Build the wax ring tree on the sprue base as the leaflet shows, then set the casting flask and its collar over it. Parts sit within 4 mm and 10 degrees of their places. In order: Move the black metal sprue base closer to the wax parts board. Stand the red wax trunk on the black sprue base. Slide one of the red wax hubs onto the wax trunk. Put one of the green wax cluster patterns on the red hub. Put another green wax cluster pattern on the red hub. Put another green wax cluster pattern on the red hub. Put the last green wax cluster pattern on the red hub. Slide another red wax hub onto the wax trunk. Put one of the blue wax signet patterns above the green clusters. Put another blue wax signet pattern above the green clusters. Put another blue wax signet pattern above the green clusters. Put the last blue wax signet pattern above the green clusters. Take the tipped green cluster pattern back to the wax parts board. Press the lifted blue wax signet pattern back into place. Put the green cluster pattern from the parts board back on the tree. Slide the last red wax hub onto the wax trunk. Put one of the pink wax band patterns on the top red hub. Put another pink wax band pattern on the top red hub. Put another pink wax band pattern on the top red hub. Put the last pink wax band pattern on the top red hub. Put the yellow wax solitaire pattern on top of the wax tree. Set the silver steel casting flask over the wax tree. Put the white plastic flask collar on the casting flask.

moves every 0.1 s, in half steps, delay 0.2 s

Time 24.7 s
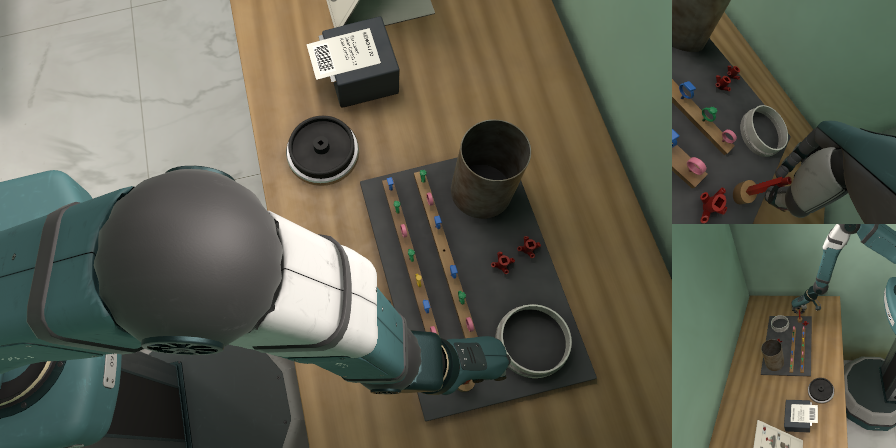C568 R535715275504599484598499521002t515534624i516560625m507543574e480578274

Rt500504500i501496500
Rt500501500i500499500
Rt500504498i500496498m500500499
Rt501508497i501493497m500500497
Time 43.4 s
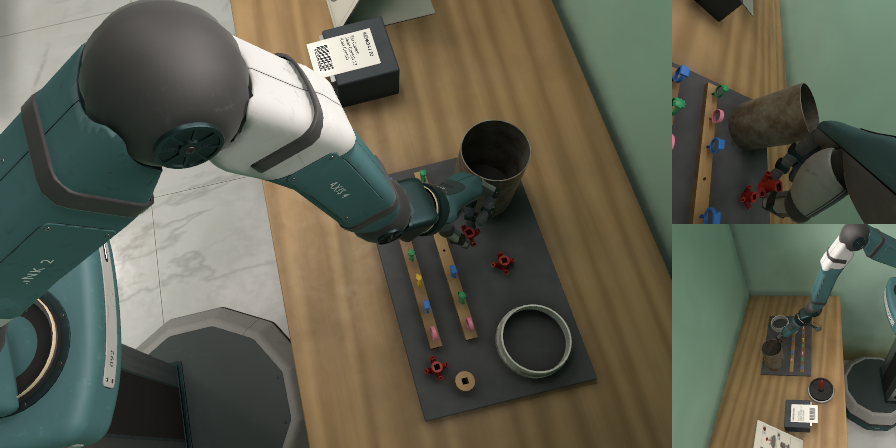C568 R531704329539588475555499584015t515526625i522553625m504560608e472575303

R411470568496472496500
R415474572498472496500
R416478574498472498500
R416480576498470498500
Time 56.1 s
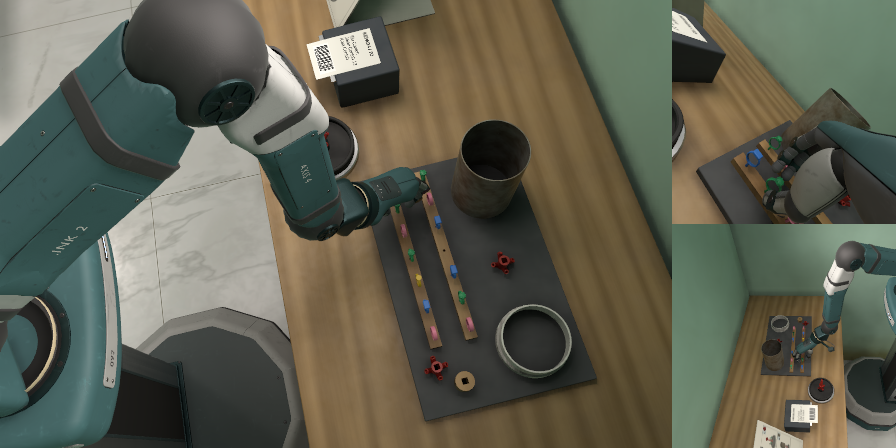C568 R512726343508599509587488548022t515528624i524565625m506566625e475590315

R500500500
hold
Rt500504500i500496500m500496500
hold
Rt500504500i500495500m500496500
Rt500504500i500495500m500496500
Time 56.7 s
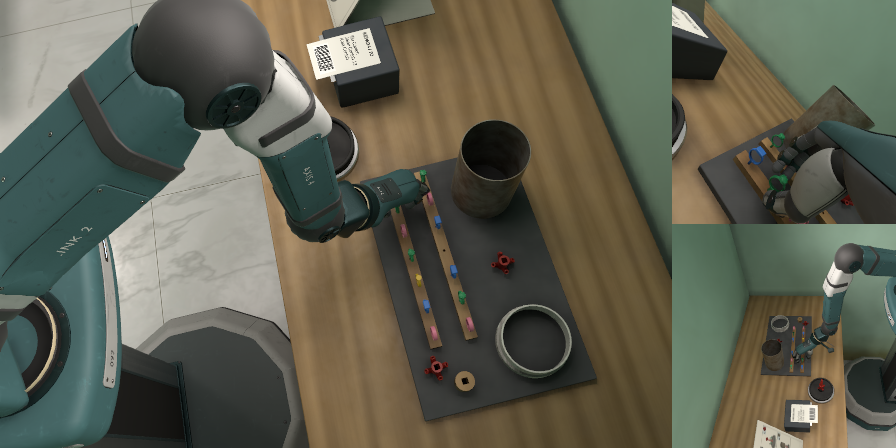C568 R512726343508599509587488548019t515530624i524563625m506564625e475590315

Ri500495500m500496500
Rt500503500i500495500m500496500
Rt500503500i500495500m500496500
Rt500503500i500495500m500496500
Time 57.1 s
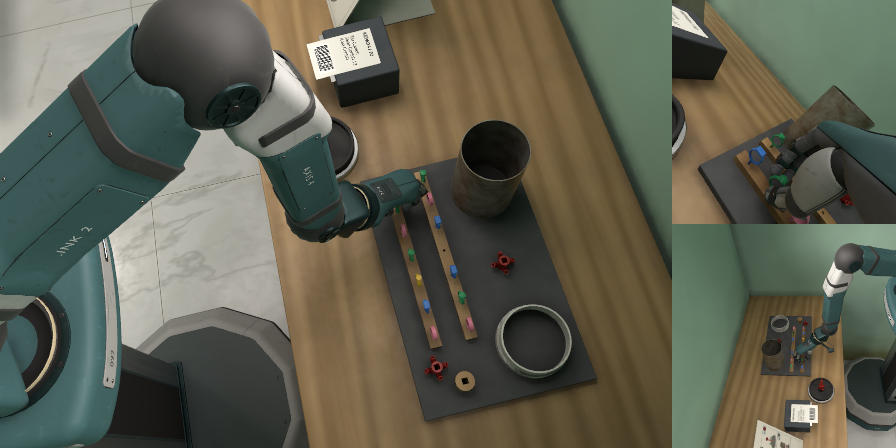C568 R512726343508599509587488548009t515534624i524557625m506559625e475590315

Rt500504500i500495500m500496500
Rt500504500m500495500
Rt499504500m500495500
Rt500502499i499498499m500499499
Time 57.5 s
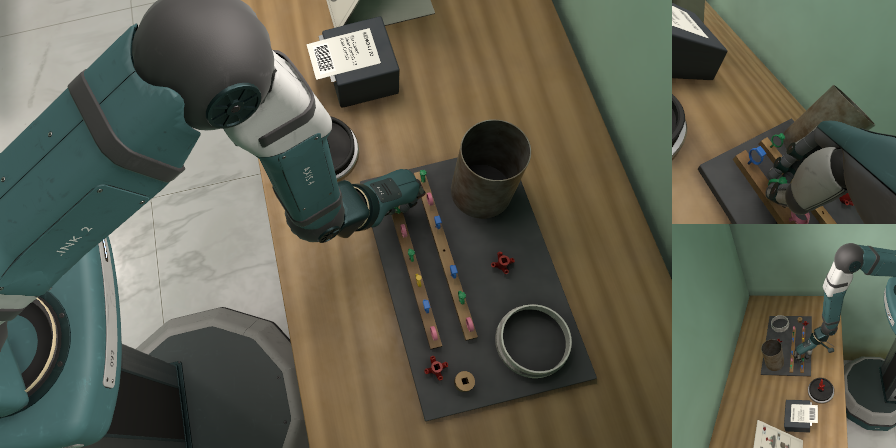C568 R512726343508599509587488548001t516538624i524552626m506554625e475590315

Rt500505498i499496498m500499498
Rt501507497i499495498m499498498
hold
R498500500498498500500m499496498
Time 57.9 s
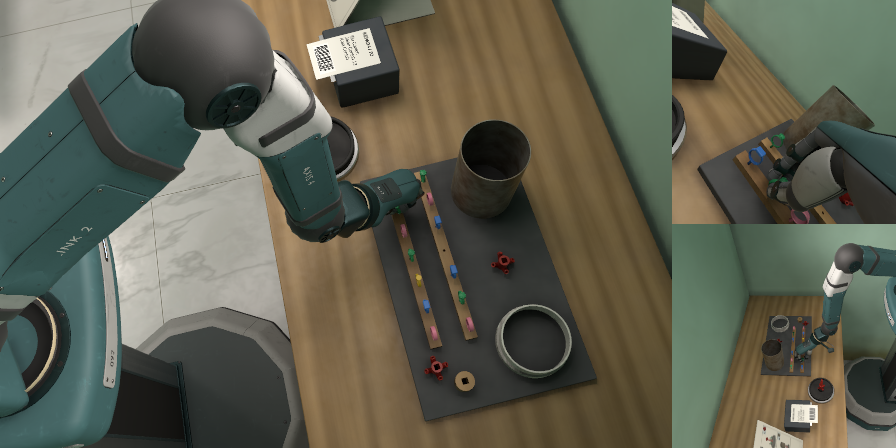C568 R512727343508599509587488548000t515539624i524551625m507554625e475590315

R498500500494492498500t501505499i498495498m500496498
R498500500490488495500
R498500500488484493500i498494498
R498498500488484493500
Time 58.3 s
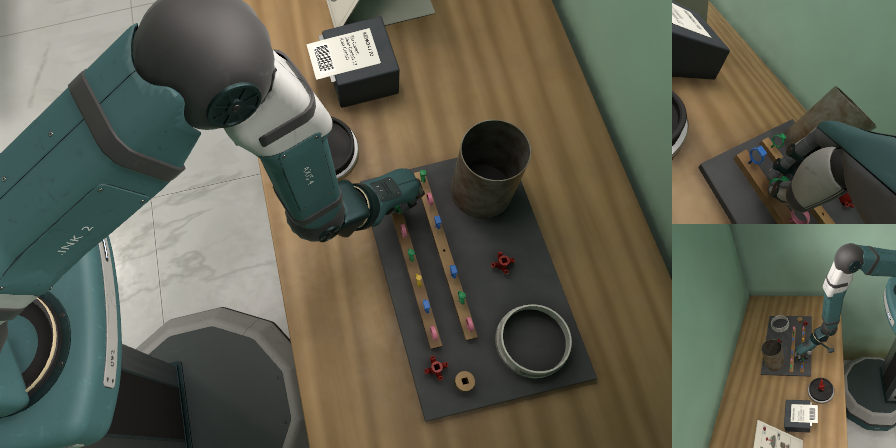C568 R512727343510599507585488552000t515540623i524551625m506554625e475590316

R498498500490486493500
R498500500492490495500
R498500500496494498500
R498496500
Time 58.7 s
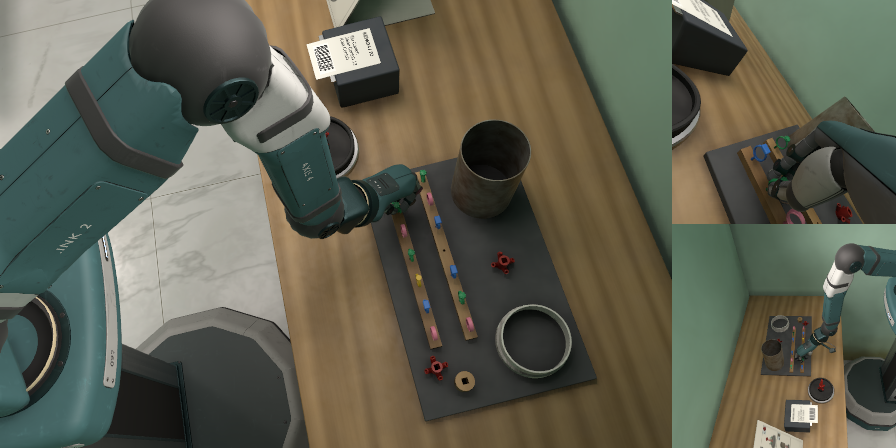C568 R512726343514599500578488561000t515540624i524551626m506554625e474590316

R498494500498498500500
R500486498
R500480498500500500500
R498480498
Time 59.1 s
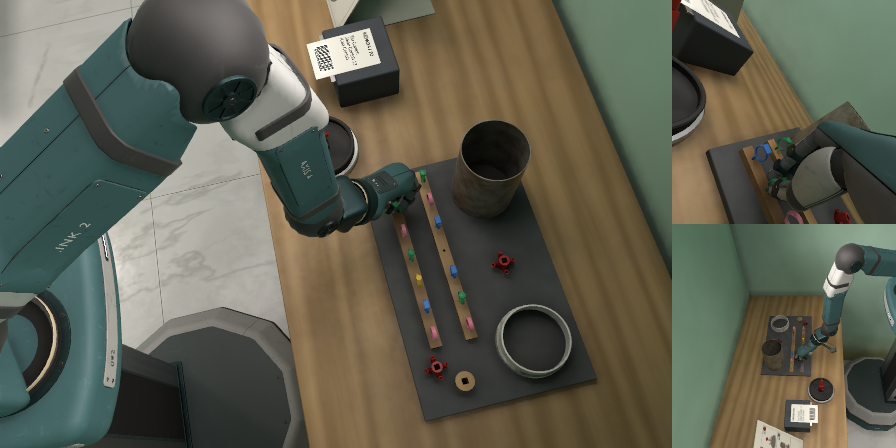C568 R512726343515599499577489563000t515540624i524551626m506554625e474589316

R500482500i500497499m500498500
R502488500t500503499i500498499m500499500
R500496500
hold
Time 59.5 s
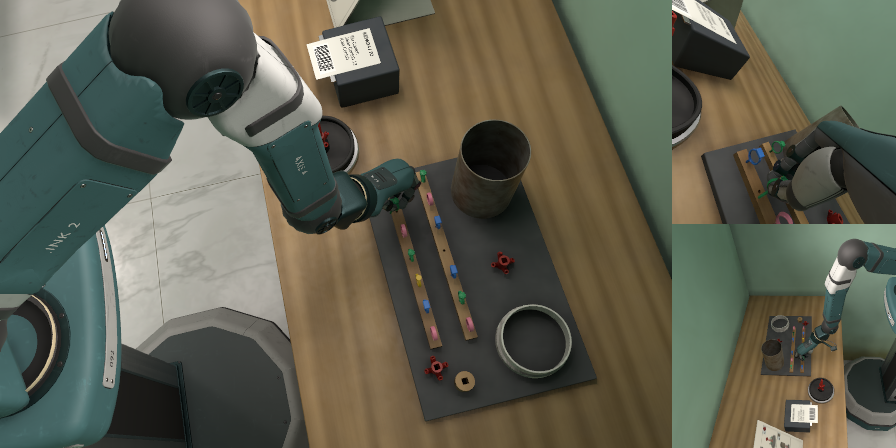C568 R512722343515599499577489563000t515541624i524549625m506552625e472585315

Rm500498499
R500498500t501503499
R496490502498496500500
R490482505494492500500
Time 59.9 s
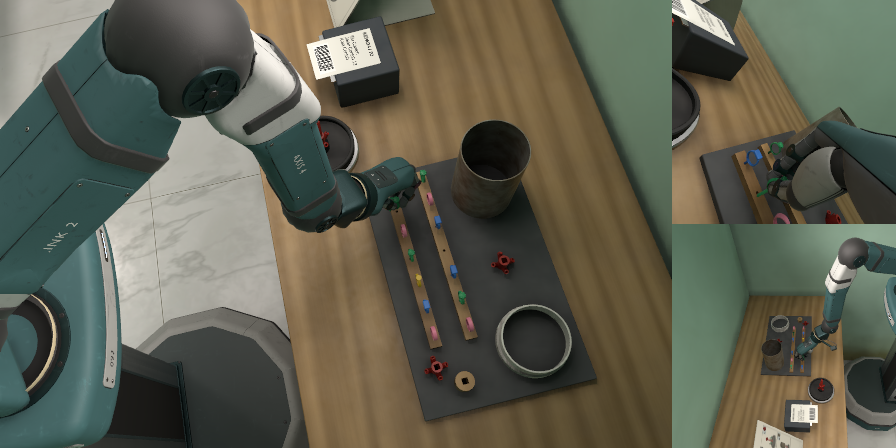C568 R512721343515599499577489563000t515541624i524550625m506552625e472585315

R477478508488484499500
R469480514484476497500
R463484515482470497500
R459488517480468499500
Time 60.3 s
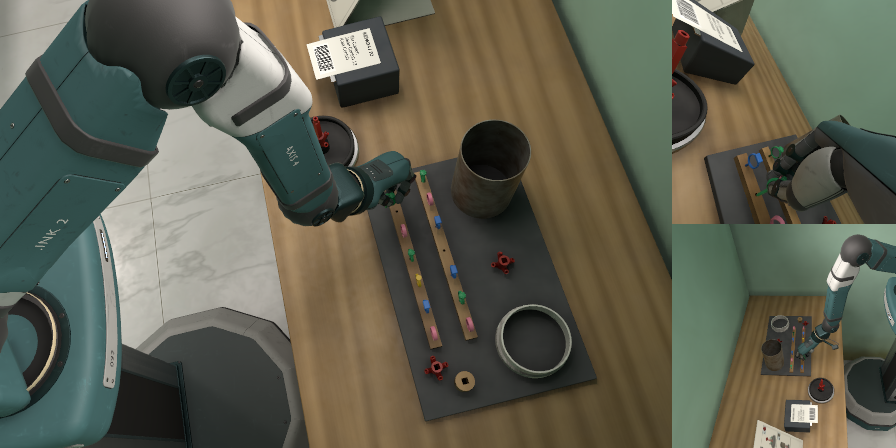C568 R508718344517598494571492570000t515540624i524550625m507552625e468580316

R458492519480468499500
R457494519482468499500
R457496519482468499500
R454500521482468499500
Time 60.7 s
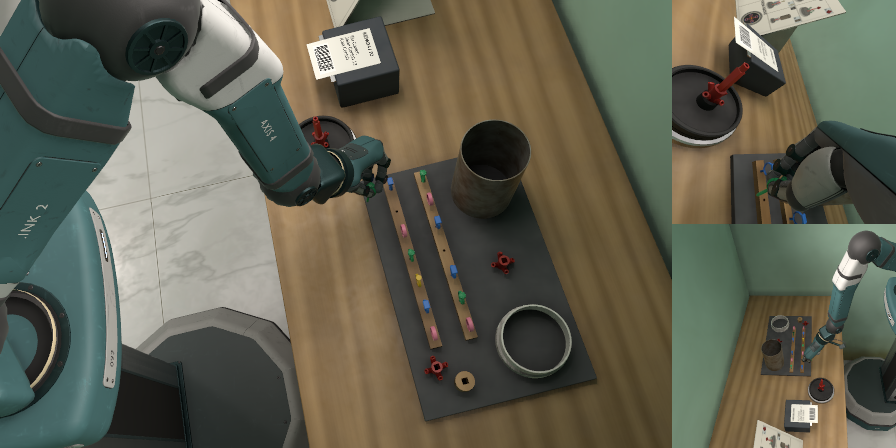C568 R499715348522596483550503587000t515540624i524550625m507552625e463576319

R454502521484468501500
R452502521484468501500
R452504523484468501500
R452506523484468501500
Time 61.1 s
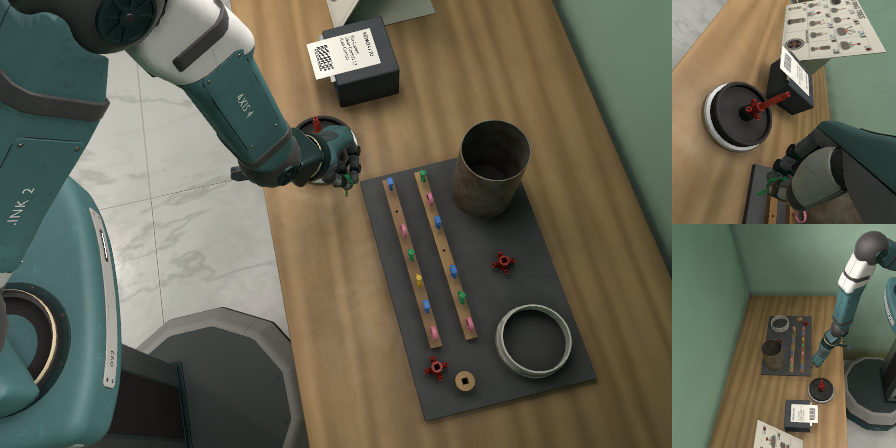C568 R489715352528593477528515595000t515540624i524550625m507552625e458574323

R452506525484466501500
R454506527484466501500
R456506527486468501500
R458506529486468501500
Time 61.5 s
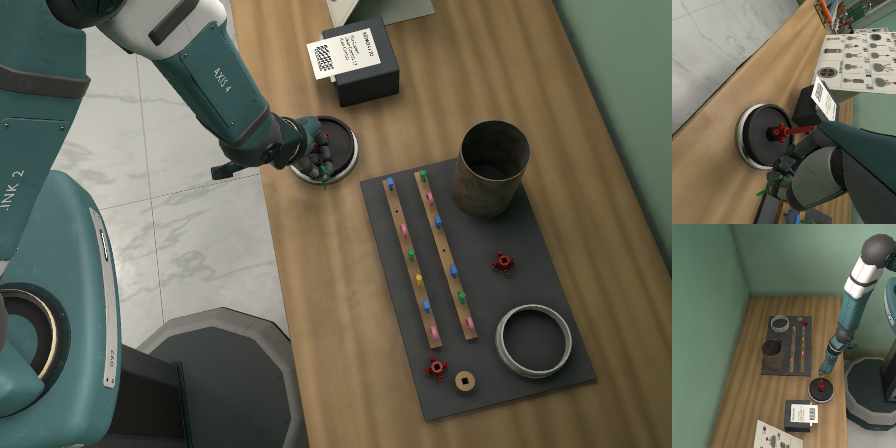C568 R480716356535590473504527596000t515540624i524550625m507552625e452574328

R462506531486466501500
R465506534484466501500
R469506536484466501500
R475504540486466499500
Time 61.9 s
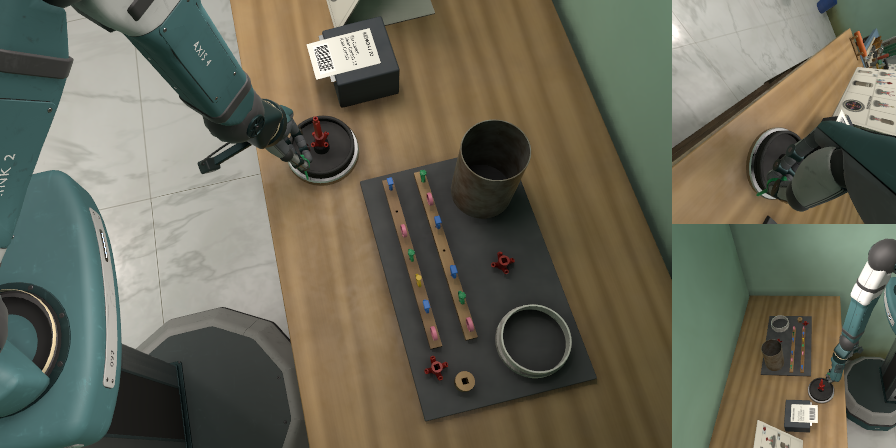C568 R473718361541587473483537591000t515540624i524550625m507552625e447575333

R483500545486468499500
R489498547486468499500
R494498550486468499500
R500500548486468499500t501505499
